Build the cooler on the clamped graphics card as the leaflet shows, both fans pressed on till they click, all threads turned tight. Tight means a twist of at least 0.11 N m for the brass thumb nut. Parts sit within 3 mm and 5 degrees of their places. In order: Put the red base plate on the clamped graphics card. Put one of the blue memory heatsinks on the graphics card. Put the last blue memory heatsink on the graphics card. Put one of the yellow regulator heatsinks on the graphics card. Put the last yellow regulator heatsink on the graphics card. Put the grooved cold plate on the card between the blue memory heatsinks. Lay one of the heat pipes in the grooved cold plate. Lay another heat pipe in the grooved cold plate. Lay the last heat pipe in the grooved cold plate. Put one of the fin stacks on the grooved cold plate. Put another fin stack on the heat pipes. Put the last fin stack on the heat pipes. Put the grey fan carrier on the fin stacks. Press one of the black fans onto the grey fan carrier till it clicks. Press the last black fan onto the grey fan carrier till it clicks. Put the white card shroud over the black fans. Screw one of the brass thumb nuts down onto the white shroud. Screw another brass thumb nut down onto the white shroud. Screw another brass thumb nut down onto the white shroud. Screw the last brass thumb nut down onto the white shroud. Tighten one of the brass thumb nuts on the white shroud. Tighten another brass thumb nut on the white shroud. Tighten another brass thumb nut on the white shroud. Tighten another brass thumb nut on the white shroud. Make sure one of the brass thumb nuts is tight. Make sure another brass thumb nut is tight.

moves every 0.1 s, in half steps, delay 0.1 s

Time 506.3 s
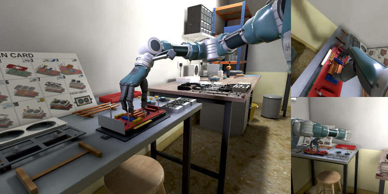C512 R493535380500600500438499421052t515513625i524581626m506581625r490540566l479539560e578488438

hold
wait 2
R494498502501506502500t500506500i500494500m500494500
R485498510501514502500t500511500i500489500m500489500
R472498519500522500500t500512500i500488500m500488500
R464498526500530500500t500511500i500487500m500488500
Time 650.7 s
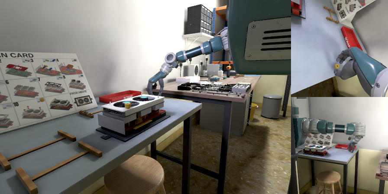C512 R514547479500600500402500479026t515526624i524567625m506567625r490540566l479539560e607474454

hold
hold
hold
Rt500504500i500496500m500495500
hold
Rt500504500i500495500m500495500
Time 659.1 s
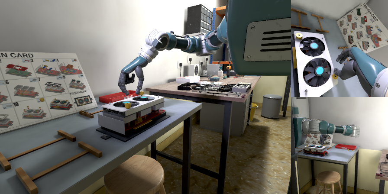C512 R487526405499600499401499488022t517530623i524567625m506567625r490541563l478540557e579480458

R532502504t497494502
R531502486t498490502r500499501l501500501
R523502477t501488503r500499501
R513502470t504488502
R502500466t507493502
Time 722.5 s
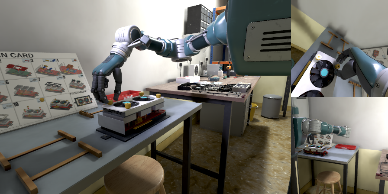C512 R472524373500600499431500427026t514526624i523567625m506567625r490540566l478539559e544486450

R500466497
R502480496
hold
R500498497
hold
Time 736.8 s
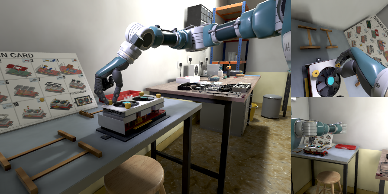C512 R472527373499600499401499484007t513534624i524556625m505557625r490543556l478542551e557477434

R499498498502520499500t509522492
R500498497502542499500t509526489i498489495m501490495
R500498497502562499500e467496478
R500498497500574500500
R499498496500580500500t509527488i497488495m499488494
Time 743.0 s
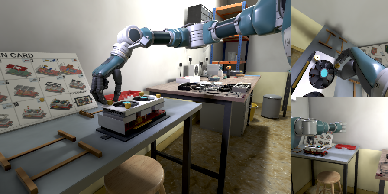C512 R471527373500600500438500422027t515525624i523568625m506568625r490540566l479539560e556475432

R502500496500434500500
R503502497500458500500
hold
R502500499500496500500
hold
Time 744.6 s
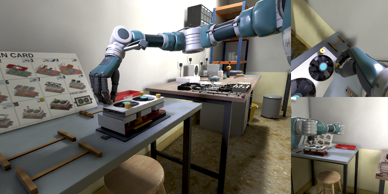C512 R471527374500600499446500416010t514534624i523559625m506558624r490540565l479539559e556477432

R499498496500554500500t504517493i499491497m500494497r500500497e518474514
R499498496498526501500t506518493m499493496r500500497l501501497
Rt508521492i498491497m499491496
Rt508525490i498490496m499490495r500500497l500500498
Rt509527488i497488495m500489495r500500497l500500498
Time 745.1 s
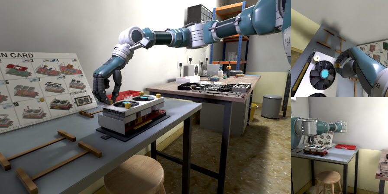C512 R471527373499600499423499436008t512535623i524558625m506558624r490540561l479540555e558474434

R499496496502508499500m500490495l500500498
R500496494502526499500r500501498l500501498
R500498494500546500500
R502498496500560500500
R500498494500568500500t512527489r499501499l500501499
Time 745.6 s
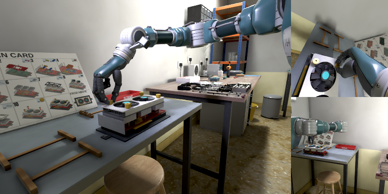C512 R471527374499600500411499454007t510536623i523557624m507558624r490541558l479541552e559472434

R500498494500572500500
R499496496500560500500
R499496496500536500500t517525489i497488495m499490495r500501499
hold
Rt519525489i497487495m499490495r500502499
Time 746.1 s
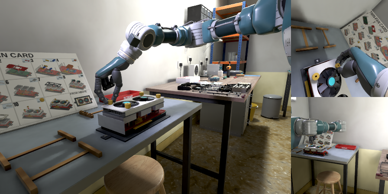C512 R471527374499600499400499497005t507537622i523558624m506556623r490542556l478541551e556473433

hold
R501496489500502500500t517525488i498484493m500501501
R501498489502524499500e482494489
R501498489500546500500
R499496487500542500500t508526489i497485494m500496498
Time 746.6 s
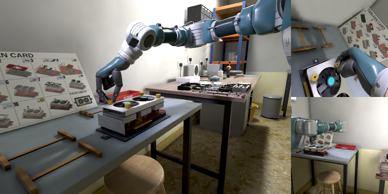C512 R472527375499600500400499507001t510538622i524559625m506550621r490543556l478541551e554472431

hold
hold
Rt511519493i497486496m500495499
Rt511515494i497488496m499495498
R500500497500500500500t511514495m499495498
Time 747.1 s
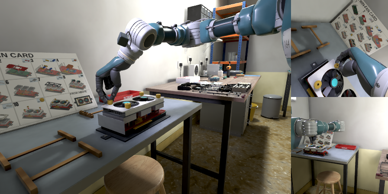C512 R471527374498600500402498522000t505545620i525557625m507552623r490543556l478541551e552472430

Rt512515495i496487495m499493497
hold
Rt512516494
Rt512517494
R502500499500500500500i498487495
hold
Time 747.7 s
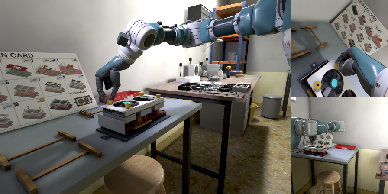C512 R471527374498600500402498522000t505544621i524556625m506554625r490543556l478541551e553472431

Rt512517493
hold
Rt512516493
Rt511510495i497491496m500496497r500499501l500500501
Rt510495500i498501499m500506500r500498504l501499503
Rt509482503i500510500m500514502r500499506l501498507
Rt509480503i501511500m500515502r500498508l500499504
Rt508481503i500510500m500510501
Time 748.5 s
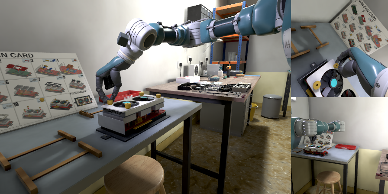C512 R471527375498600500402498522013t510534622i524562625m506563626r490541561l479540556e553472431

Rt504491501i499504500m500503500l500500502
Rt500499500r500500502
R500498497500498500500t499503500r500500501
R500498494500466497500m500499499l500500501
R502498490500426497500
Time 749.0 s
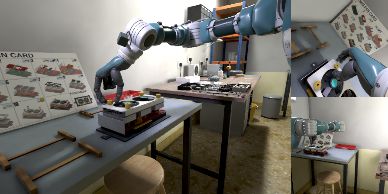C512 R471527374498600500402498520030t515524624i524568625m506569626r490540566l478540558e553472431

R503498495502408499500t500502500e534478524
R502496496500412500500
R500496497500418500500
R500498497497418500500l501499501
R500498500498418501500
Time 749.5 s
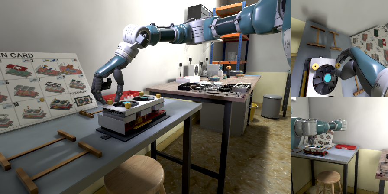C512 R472527373500600500413500450027t515526624i523568625m506568625r490540566l478540559e558470434

R500498497500414500500e479556482
R500500497500404500500
R503502497500404500500
R502500499500420503500
R503500497501446502500
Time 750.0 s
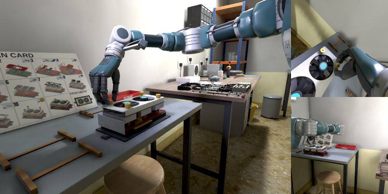C512 R471527374500600500472500404027t515526624i523568625m506568625r490540566l479539560e549480427

R503500497500472500500
hold
hold
hold
R500500497i500498500m500498500
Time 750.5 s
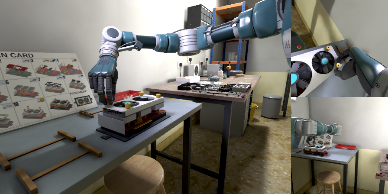C512 R472527374500600500489500401027t515526624i523568625m506568625r490540566l479539560e547481425

R499502496503500500500t500503500i500495500m500495500
hold
Ri500495500m500495500
Rt499503501i500495500m500495500
R503498497500504500500i500495500m500495500
R500498497500524500500t500504500i500495500m500495500
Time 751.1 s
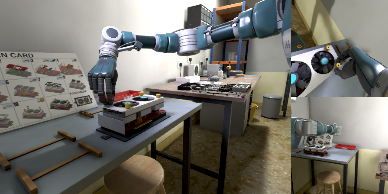C512 R471527374500600501489501401016t515530624i524560626m506561625r490540566l479539560e547481425

R500498497500548500500t500506500m500499500
R500500500500572500500t500502499i500499499m500499499
R502500499498578501500t501512496i499494497m500494497r500500499l500500499
R500498497498554501500t503521492i498489496m499488495r500500497l500500497
Rt503519493l501500497
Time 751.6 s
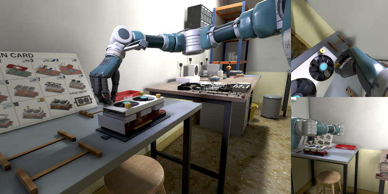C512 R472527374500600500445500417009t514534624i524558625m506559625r490540566l479539559e556480432

R499498496500504500500m499489495r500500497
Rt505520492i497490496r500500497l501501497
Rt505524491i497489496m500489495
R500498497500510500500t506527488i497487494m500487493r500500497l500500498e503490503
R499498498500528500500r500500497l500500498
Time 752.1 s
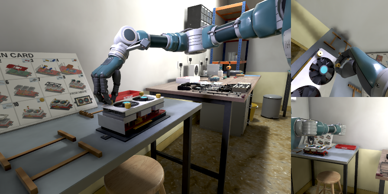C512 R472527373500600499441499420007t513534624i524556625m506557625r490540561l479540555e556479432

R500498497501548502500l500500498
R500496497501562502500r500501498l500501498
R500496497501570502500
R499498498500572500500t510526489i497489495m498485492r500501498l500501499
R497496500500558500500t513526489m497483491r500501499l500501499
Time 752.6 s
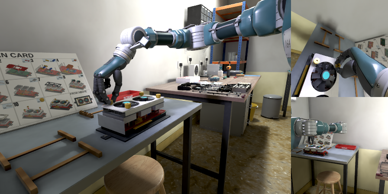C512 R472527373499600500411499454006t508535623i524554624m508559625r490541558l479540552e559474434

R497496500500532500500
Rt516526489i497492496r499501499l500501499
Rt516526489i496490496m501487494r499501499
hold
R499496498500506500500t516526488i495487494m502489494r500502499
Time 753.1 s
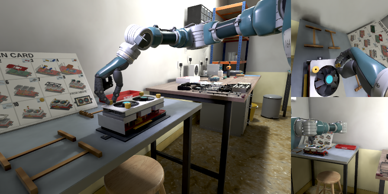C512 R472527373499600500404499472005t510536623i525556625m504554624r490542556l478542551e558474434

R500498494500528500500t514526489i496485493m501492495
R502498493500548500500t514524490i497485494m500493496r500501500e482498489
R502496493502542499500
Rt515523491
Rt516522491i495486494m499493496
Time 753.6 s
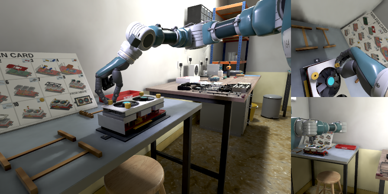C512 R471527374499600500400499496005t511535623i526557625m506555624r490543556l478542551e556474433

R499498493500500500500t516521492i495487495
Rt515520492m500494497
R500498494i496487494
R499498496500512500500t508524491i497486494
R500498494500534500500t508526489i497485493m500491495
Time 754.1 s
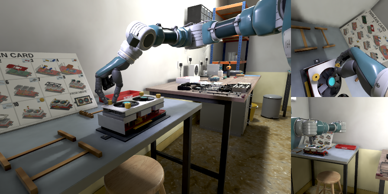C512 R472527374498600500400498497008t518533624i524557625m506556624r490543556l478542551e556474433

R500498494500556497500t508528488i497484493
R499498496500572497500m499490495e455504467
R499498496500580500500t509529487m499488494
R500498500501584502500t501526489i496486494m499485493
R504500499500584500500t493518492i497490496m500487494e445510447
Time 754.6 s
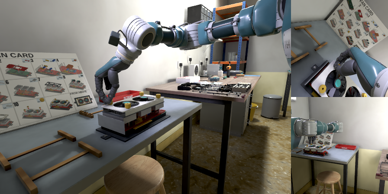C512 R470527373498600500412498548000t527545620i524553624m506556624r490543556l478542551e546476425

R506500495500584497500
R506500492500566497500t491510496m500491496
R506502495500536497500t491507497i498491496m499491496
R506502495t491504499i499492497m499493497
Rt491501501i499493498m499494498
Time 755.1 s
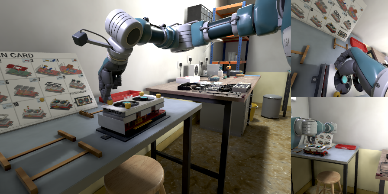C512 R470527374498600500447498585000t526548620i523555625m506555625r490543556l478542551e538478416

Rt490499501i499493498m499495498
R500500497500500500500t490498501i499493498
hold
R503500497m500495498
hold
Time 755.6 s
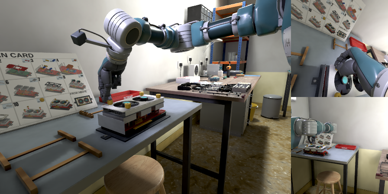C512 R470526374497600500448498585000t525546621i524555626m506554625r490543556l478542551e538478416

R500500497500500500500
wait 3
R500500497500500500500
Ri499495498
Rt493500499
R503500497
hold
Rt493499500i499497499m500498499l500500501
Rt493492502i500504500m500504500r500498504l501498502
Rt492484503i500512501m501512501r500496505l500499504
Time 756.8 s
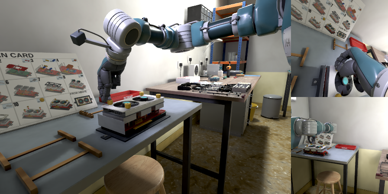C512 R469527374496600500448497586000t523544621i524554625m506553624r490543556l478542551e538478416

Rt492480503i500514501m500514501r500498508l500498505
Rt492480503l500499504
Rt491480503m500505500
Rt494489501i500501499r500500502l501500502
Rt499499501
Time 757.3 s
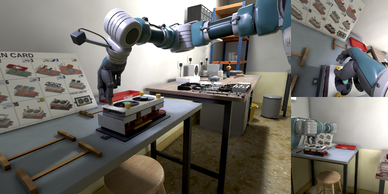C512 R470526374496600500448498586032t513521624i524569626m506567625r490540565l478539557e538478416

R502496496502498499500t502505500l500500502
R509490492502494496500i500499500l500500502
R515482492500486494500t502504500
R520480498499476496500
R521482506499468498500
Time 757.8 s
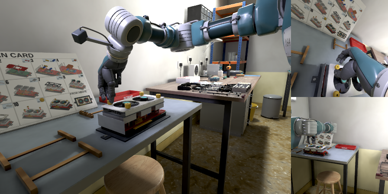C512 R471524373499600501443499582028t515525624i524568626m506568625r490540566l478539560e539476418

R526486509500464500500
R528488510500462500500
R530490511500460500500
R529492512500460500500e551486543
R530494511500460500500
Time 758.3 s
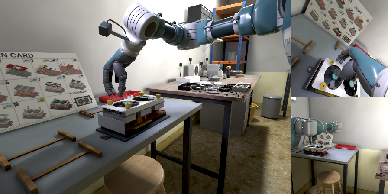C512 R478521376499600500420499560027t515526624i524568626m506568625r490540566l478539560e550474429

R530496511500460500500
R530496511500460500500
R530498511500460500500
R530498511500460500500
R530498511500460500500
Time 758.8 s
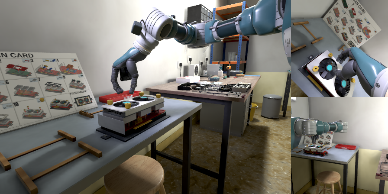C512 R485521380499600500404499529027t515526624i524568626m506568625r490540566l478539560e564473438

R530498513500460500500
R532498512500460500500e561490524
R530498511500462500500
R530498511499460498500
R530500511500460497500
